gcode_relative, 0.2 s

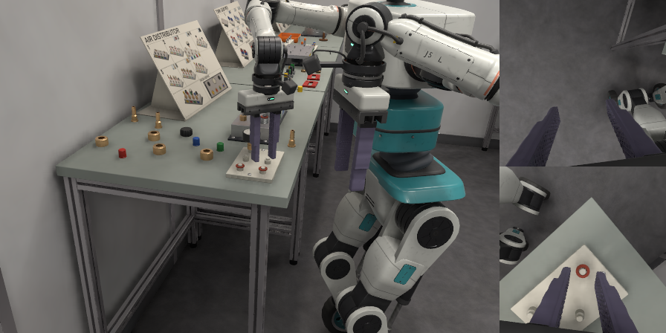R 391 71 923, 0 0 -100, 95 30 0, 36. L 300 400 1029, 0 0 -100, 0 -100 0, 68. Base. Camera 595 1098 1390, -15 -89 -43, -99 15 2

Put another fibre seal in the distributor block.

T1 G91 G1 X0.3 Y0.2 Z-2.1
